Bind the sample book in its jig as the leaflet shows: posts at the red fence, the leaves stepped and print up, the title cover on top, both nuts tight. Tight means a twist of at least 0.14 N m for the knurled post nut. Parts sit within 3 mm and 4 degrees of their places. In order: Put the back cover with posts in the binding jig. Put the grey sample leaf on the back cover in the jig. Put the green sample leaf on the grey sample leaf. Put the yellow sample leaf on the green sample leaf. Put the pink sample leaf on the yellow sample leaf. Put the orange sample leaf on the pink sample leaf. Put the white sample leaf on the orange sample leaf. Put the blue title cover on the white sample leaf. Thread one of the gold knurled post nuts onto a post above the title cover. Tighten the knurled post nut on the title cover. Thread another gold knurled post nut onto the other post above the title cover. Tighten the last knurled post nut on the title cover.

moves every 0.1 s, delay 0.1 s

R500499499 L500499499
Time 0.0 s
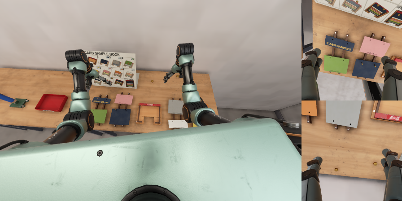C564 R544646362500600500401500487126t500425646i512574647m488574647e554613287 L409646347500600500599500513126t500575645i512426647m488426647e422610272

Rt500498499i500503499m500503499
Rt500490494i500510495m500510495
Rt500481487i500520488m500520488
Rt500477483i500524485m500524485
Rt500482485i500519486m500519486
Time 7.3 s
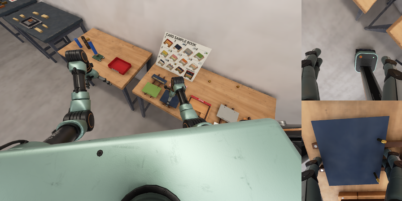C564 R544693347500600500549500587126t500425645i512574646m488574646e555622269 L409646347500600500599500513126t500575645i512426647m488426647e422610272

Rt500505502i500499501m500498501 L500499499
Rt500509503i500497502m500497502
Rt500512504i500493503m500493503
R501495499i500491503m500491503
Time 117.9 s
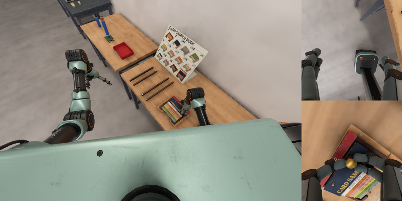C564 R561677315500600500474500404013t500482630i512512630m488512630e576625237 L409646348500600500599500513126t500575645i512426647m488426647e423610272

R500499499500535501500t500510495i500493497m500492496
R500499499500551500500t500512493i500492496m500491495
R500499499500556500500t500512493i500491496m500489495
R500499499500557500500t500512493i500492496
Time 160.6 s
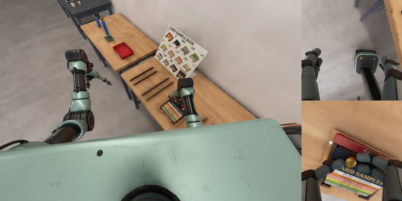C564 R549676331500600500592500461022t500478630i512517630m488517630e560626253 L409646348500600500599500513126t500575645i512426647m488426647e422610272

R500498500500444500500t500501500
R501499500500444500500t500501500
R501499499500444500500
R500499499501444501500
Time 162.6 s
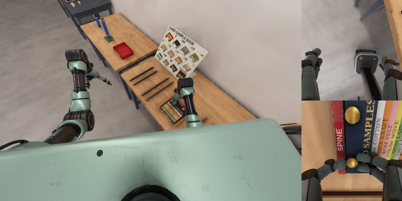C564 R549676332500600500432499427018t500481629i512516630m488517631e560626253 L409646348500600500599500513126t500575645i512426647m488426647e422610272

R501500498500482500500t500503498i500498498m500498498
Rt500507495i500495496m500495496
Rt500509494i500493496m500493496
R500499499t500505497i500497499m500496498
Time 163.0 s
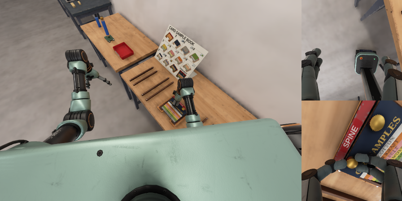C564 R549676331499600500465500406014t500483628i512513629m488515630e560626253 L409646348500600500599500513126t500575645i512426647m488426647e422610272

R500499499500515500500t500506498i500495499m500494498
R500499499500538500500
R500499499500552500500t500507497m500493497
R500499499500556500500t500508497i500494498
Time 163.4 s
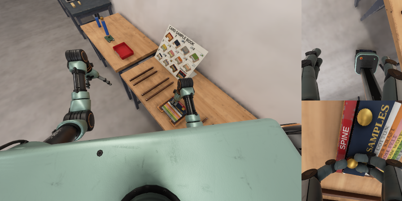C564 R549676331499600500433499425013t500483628i512513629m488514630e560626253 L409646348500600500599500513126t500575645i512426647m488426647e422610272

R501499499500557500500t500509496m500492496
R501499499500558500500i500493497
R500500499500557500500
R500500499500556500500t500508496i500494497m500492496
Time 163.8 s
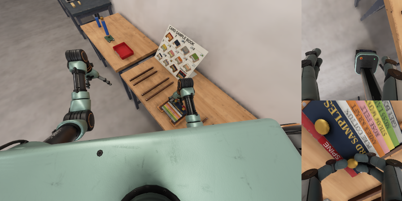C564 R549676331499600500400499491013t500484629i512513630m488515630e560626253 L409646348500600500599500513126t500575645i512426647m488426647e422610272

R500499499500557500500t500507496
R501499499499556500500
R501500499499556500500
R501500499500556499500
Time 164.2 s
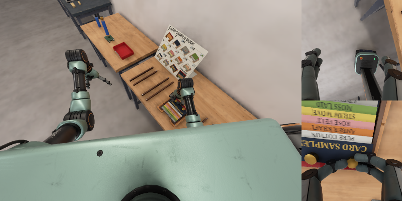C564 R549676331499600500435499576013t500484629i512513630m488515630e560626253 L409646348500600500599500513126t500575645i512426647m488426647e423610272

R501499499500556499500m500493497
R501499499500557500500
R501500499499557500500
R501500499499556500500
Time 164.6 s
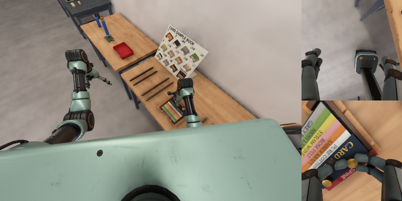C564 R549676331500600500515500599013t500484629i512513630m488515630e560626252 L409646348500600500599500513126t500575645i512426647m488426647e423610272

R501500499500555500500
R501500499500556500500
R501500498500557500500
R501500498500557501500
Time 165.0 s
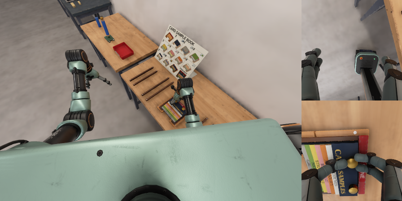C564 R549676332500600500584500554013t500484629i512513630m488514630e560626253 L409646348500600500599500513126t500575645i512426647m488426647e423610272

R501500498500556501500
R501500498499556500500
R501500498499557500500
R501499498500558501500t500504499i500497499m500496499
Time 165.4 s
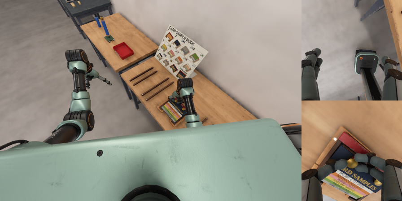C564 R549676332500600500599500484013t500483629i512513630m488514630e560626253 L409646347500600500599500513126t500575645i512426647m488426647e422610272

R501499498500556501500t500501500i500500501m500499500
R501499498500534500500t500499500i500502500m500502500
R500499498500491500500t500497499i500503500m500503500
R500499499500457500500t500496500i500504500m500504500
